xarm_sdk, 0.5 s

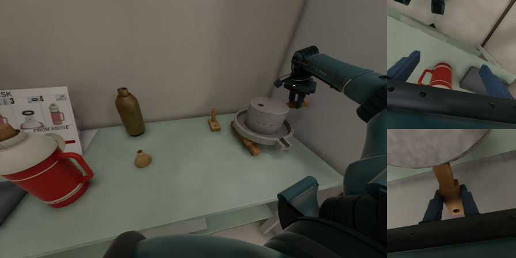R 414 -698 978, -7 -33 -94, 97 -23 1, 31. L 260 272 1126, 0 1 -100, 0 100 1, 110. Base. Head -24 38. Camera 108 -36 1259, 72 -32 -62, -41 -91 0
right.set_servo_cartesian([414.0, -698.2, 977.6, 179.6, 19.5, 76.7])
right.set_gripper_position(240)
left.set_servo_cartesian([259.7, 272.1, 1126.1, 179.7, 0.2, -180.0])
left.set_gripper_position(850)
base.move(0.0, 0.0, 0.0)
head.move(-24.3, 38.0)

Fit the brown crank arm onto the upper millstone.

right.set_servo_cartesian([412.4, -695.4, 974.0, 179.9, 18.9, 77.4])
right.set_gripper_position(0)
left.set_servo_cartesian([259.7, 272.3, 1126.2, 179.7, 0.2, -180.0])
